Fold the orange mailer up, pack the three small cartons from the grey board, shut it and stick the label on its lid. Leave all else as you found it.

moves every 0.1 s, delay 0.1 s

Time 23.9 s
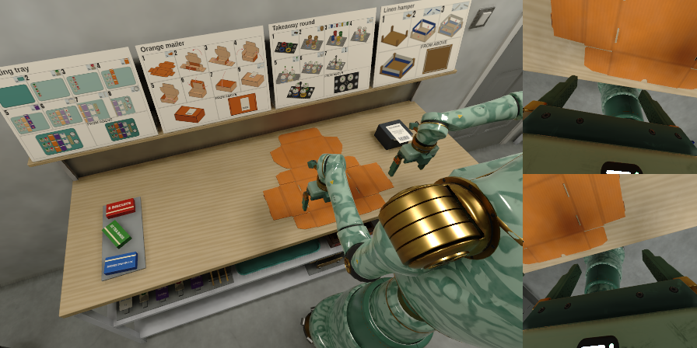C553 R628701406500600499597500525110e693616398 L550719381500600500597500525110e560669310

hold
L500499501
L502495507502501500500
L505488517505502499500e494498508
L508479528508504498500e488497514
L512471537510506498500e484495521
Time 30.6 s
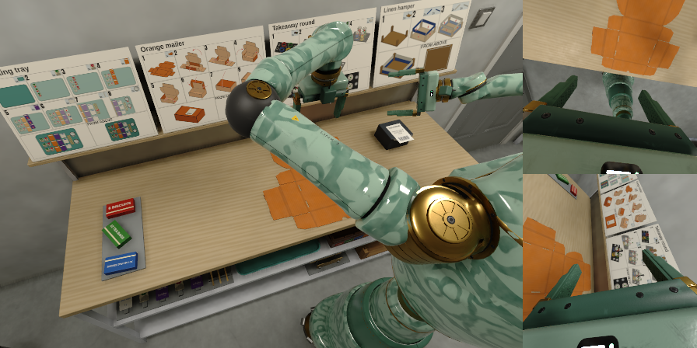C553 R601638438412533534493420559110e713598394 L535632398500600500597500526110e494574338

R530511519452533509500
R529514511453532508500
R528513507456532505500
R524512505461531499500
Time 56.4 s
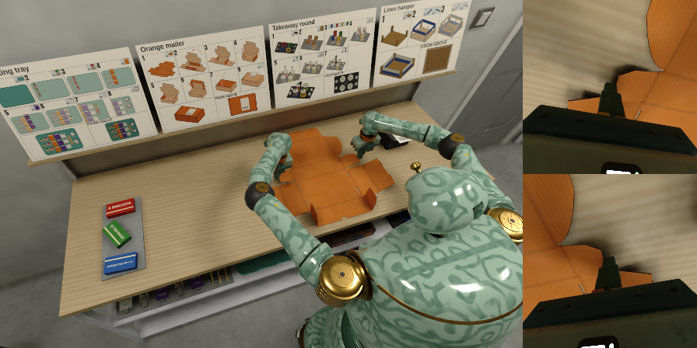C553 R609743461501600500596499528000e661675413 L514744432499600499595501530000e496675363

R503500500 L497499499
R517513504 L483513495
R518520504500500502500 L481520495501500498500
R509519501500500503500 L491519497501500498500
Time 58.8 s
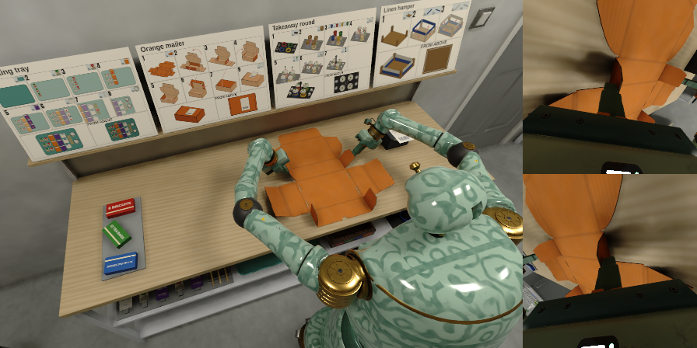C553 R596738457445582484578558523000e672686412 L526738436555582517578443524000e488686356

R477503493503500490500 L525503505498500510500
R479508494504500487500e473487504 L522509505497500513500
R481513495504500487500 L519514504497500513500
R484518496504500488500 L516518504497500512500
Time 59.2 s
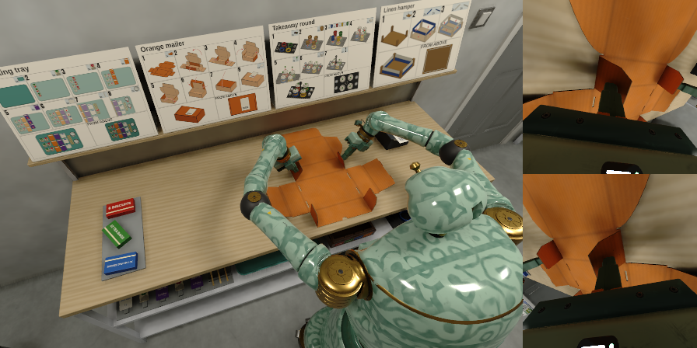C553 R587740454457590487586544526000e661682413 L536741439542590513586456526000e496683363

R488522496503500490500 L512522503497500510500
R492521497502500492500 L508521502498500508500
R496513498 L504513500
R500502499 L501503499e501497502
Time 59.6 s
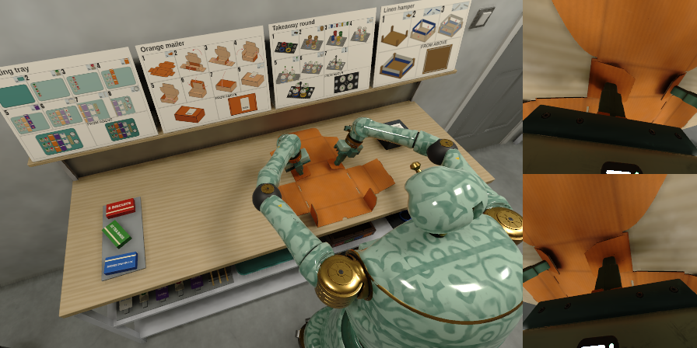C553 R582748453470595491591532527000e653683413 L541748440530595509591469528000e502684367

R503492500 L497492498
R508481502500500500500 L492481497499500500500
R517472504501500498500 L483472495500500502500
R524473505501500496500 L477473493499500504500
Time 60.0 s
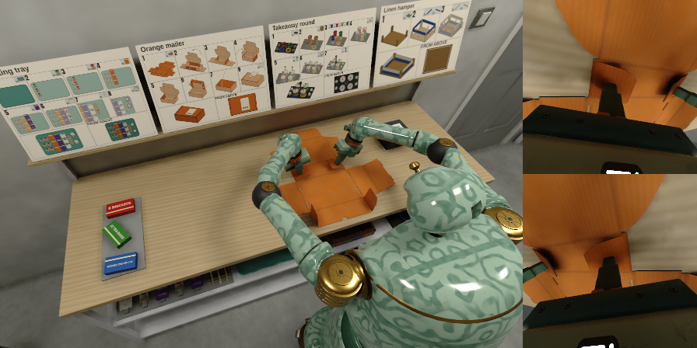C553 R584743453470595491591531527000e657680414 L538744439529595509591470528000e499679366

R532482508502500492500 L468482491498500508500
R537487509503500488500 L464488489496500512500
R534478501504500485500e509473498 L470478484496500515500
R527466493504500485500 L481467481496500515500
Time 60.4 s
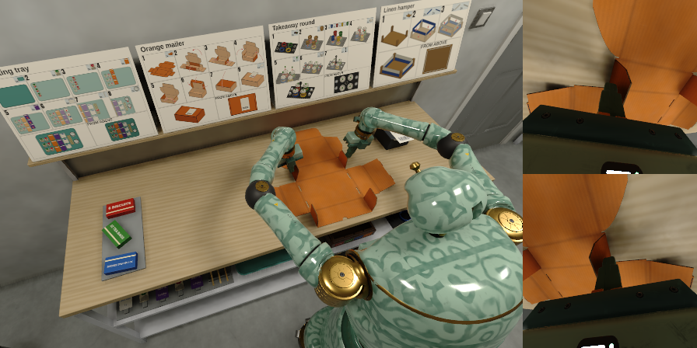C553 R598736457483598495594518528000e662672413 L525736435517598505594483529000e495672362

R516472492502500490500 L491472486497500510500
hold
L500500500499500501500
R499500500500500499500
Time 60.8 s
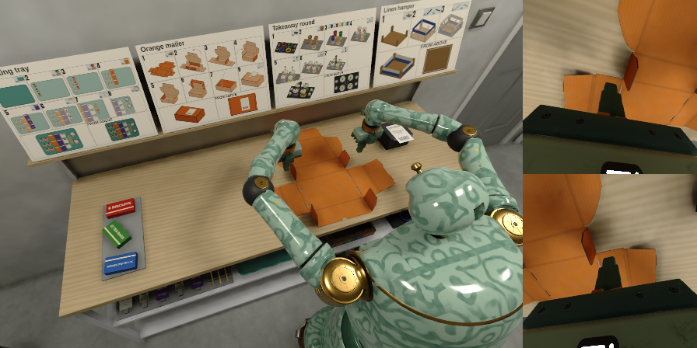C553 R603727455494600498596506528000e663666413 L522728431505600501595495530000e495666362

hold
hold
R485499486500500500540 L507499487500513500540
R469499473500500499540 L513498474501525501540
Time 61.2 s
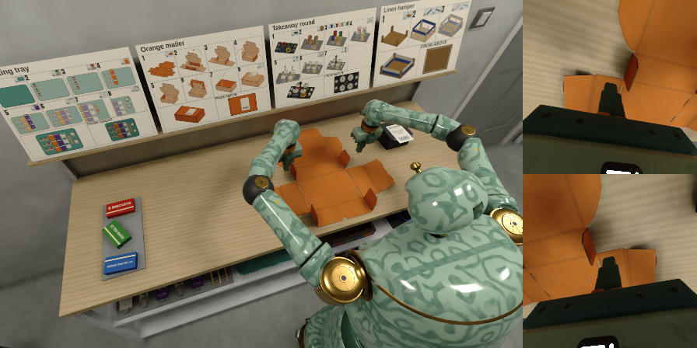C553 R603727455495600498596505528000e662665413 L522728430505600501596495528000e494666361

R461497465501500498540 L515496466501530501540
R461498465501500498540 L516496466501531501540
R463500466500500498540 L517498467500531501534
R464501467500500499540 L517498467500531501500
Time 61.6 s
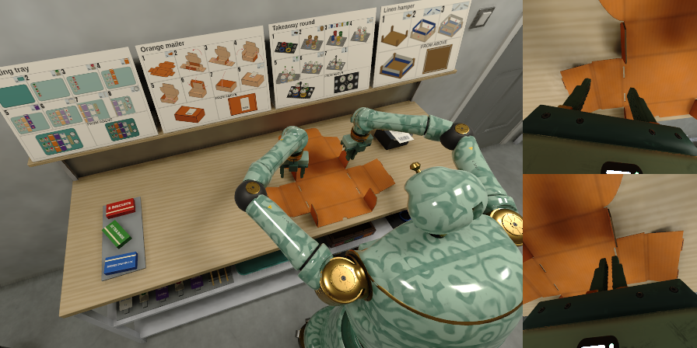C553 R587727440498600499596503529038e652662412 L529727417504600501599496485086e488666355

R471506467500500499540 L516498467500531501500
R480514467500499499531 L515498467500531501500
R492526469 L516499467500531501500
R501534473 L516500467500531501500
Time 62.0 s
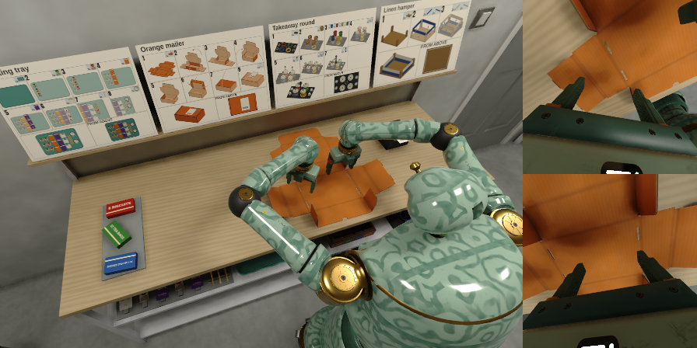C553 R577731426500600500596500529095e646663411 L537726404503600500583498444086e484667352

R504537482 L516500467500531501500
R503535490 L515500468500531501500
R501526496 L514503470500530501500
R500515499 L512508474500528501500
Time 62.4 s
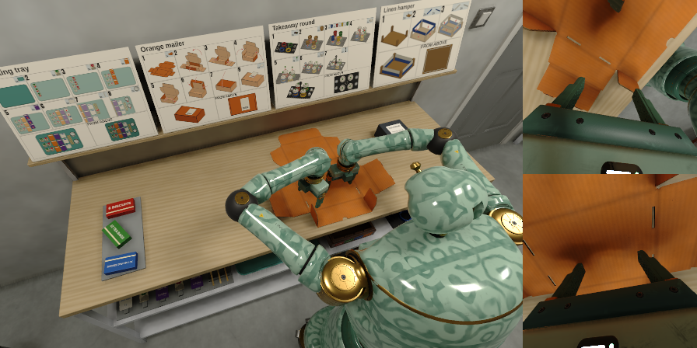C553 R578746420500600499596500529095e646671412 L544727391501600501550500413086e483669350

R501508500 L509517481500519501500
R501507500 L506525488
R500508500 L503532494
R500510500 L501534498
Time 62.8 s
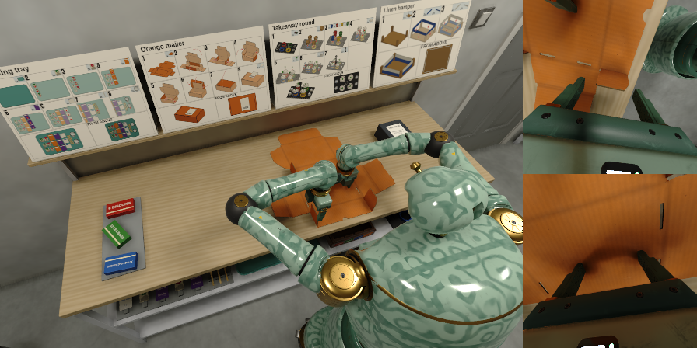C553 R578749420499600499596501529095e646672412 L547735384500600501529501404086e483676351

R500511500 L500523500
R500511500500500500500 L499509501
hold
hold
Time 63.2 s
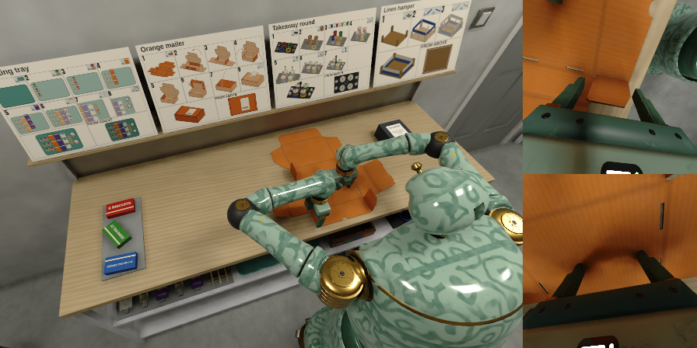C553 R578749420499600500596501529095e646672412 L547743384500600500530500405086e483680350

hold
hold
L499500502
L499500503
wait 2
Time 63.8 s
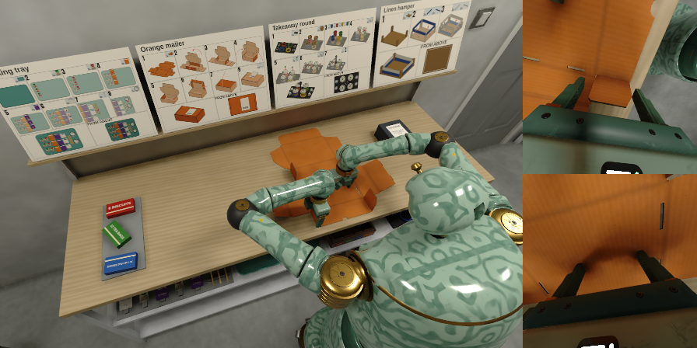C553 R578749420499600500596501529095e646672412 L547743384500600501530500405086e483680351

hold
L500499505499500500500
L500497509
L499493512
L497490512
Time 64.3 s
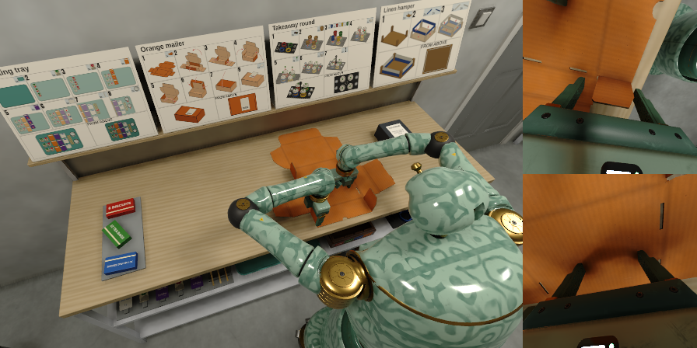C553 R578749420499600500596501529095e646672412 L547742386500600499530499405087e484679352

L496487514
R500501501 L501504498500500500500
R500501500 L502509494
hold
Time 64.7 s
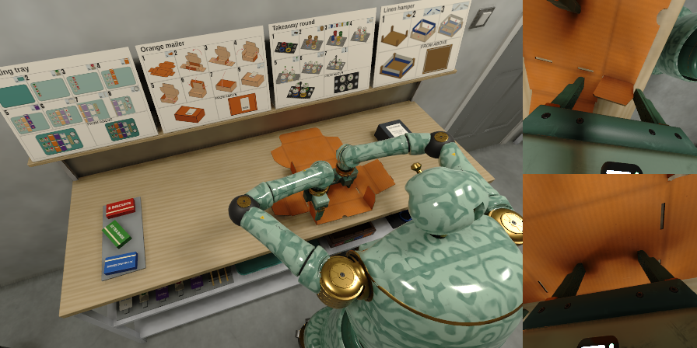C553 R578749420499600499596501529095e646672412 L547741387501600498530498405086e484679352

hold
hold
R501507499 L498492507
R501511498 L496483515501500500500
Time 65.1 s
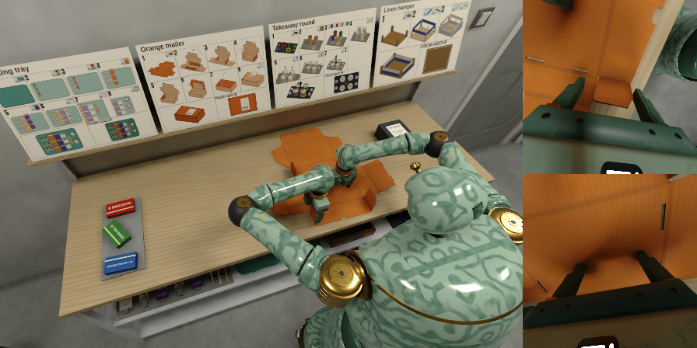C553 R578749420499600500596501529095e646672412 L547741387501600499530499405086e484678352

R501513497500500500500 L495481521
L493484524
L492488529
L492492533
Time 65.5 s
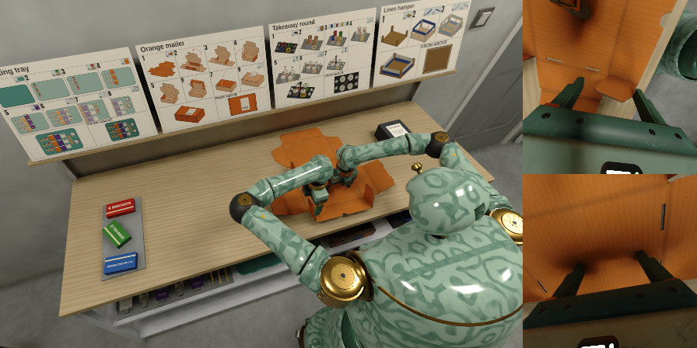C553 R578749420499600501596501529095e646672412 L545733395501600499530499405088e486674354

L493497534
L493503534
L493508533
L493512530
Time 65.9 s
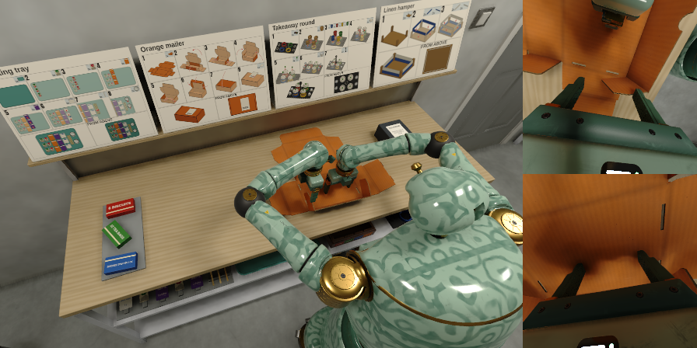C553 R578749420499600501596501529095e646672412 L542731408501600498530498404087e490675358

L496512519
R502509497 L498510508
R503493497 L500508502
R504473495
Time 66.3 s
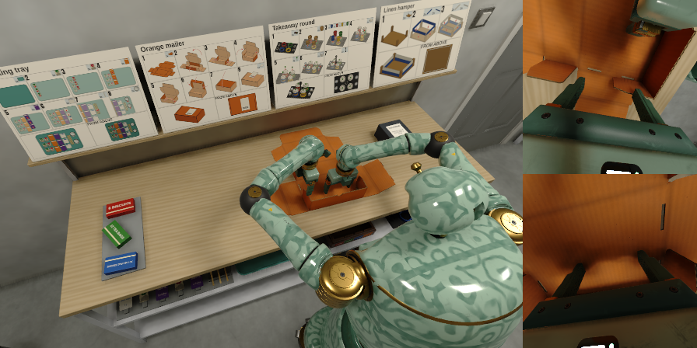C553 R578749420499600500596501529095e646672412 L540734414501600499530499405085e492676360

R504457491 L500506499
R504454483
R506461476
R508471472
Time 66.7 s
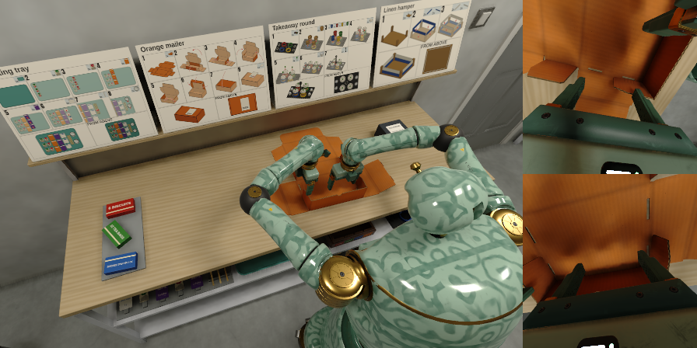C553 R580733415499600500596501529095e651659411 L540734414501600499530499404085e492676360

R508489471
R507505475
R504511485
R501511494 L500505499
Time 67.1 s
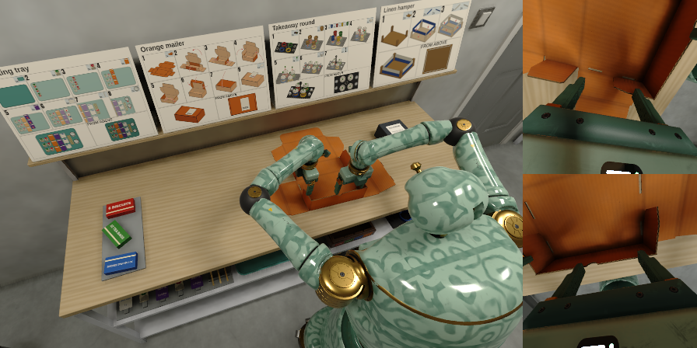C553 R584730404499600500596501529095e653656411 L540734414501600499530499404085e492676360

R500511500 L500498499
R499513502 L499489501
R499514503 L494482512
L488481526
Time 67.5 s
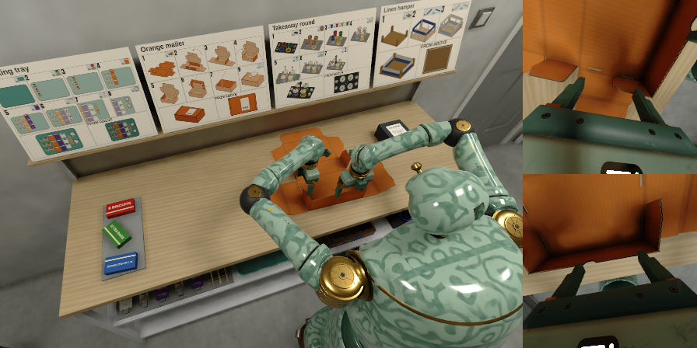C553 R584731404499600501596501529095e652657411 L540730414500600500530500404086e492674360

L486489540
L487498548
L489505547500500500500
L490510540
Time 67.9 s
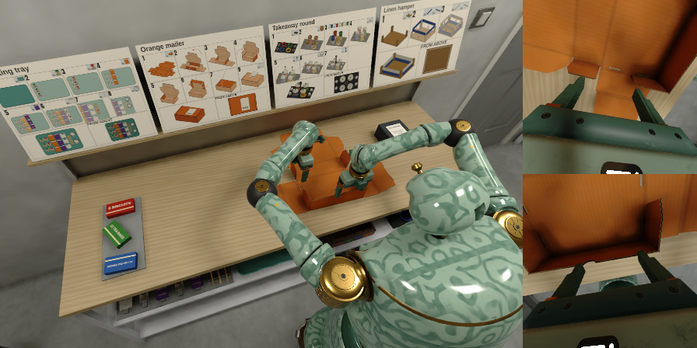C553 R584731404499600500596501529095e652657411 L534726430501600500530499405086e502674367

L494521525
L497530512
L498536504
L499534503
